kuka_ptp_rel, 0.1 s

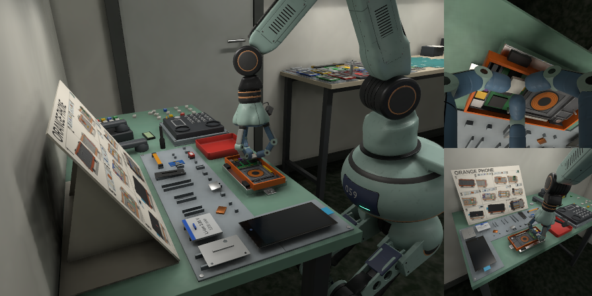R joints 14 5 121 18 44 -115, 371 -48 29, 3 16 -99, 2 99 16, 18, tips 0 -17 132, 15 8 132, -15 8 132. Torso joints 119. Base. Camera 739 673 394, -34 -86 -38, -92 38 -4

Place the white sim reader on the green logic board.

GRIP(16.8)
SET_thumb({thumb_x 0.0, thumb_y -1.3, thumb_z 1.0})
SET_index({index_x 1.5, index_y 1.0, index_z 0.5})
SET_middle({middle_x -2.0, middle_y 1.5, middle_z 1.0})
